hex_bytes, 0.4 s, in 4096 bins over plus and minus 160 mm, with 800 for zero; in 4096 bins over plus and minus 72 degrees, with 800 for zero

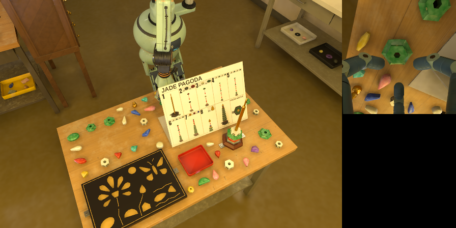R -44 966 860, 0 100 -1, 40 -1 -92, 49, tips 0 -33 134, 28 16 133, -28 16 134. Base. Camera 1029, -1 79 61, 100 2 0

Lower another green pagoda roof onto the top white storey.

8137C59A37FF8007F1A69800800800800800800800800800800800800
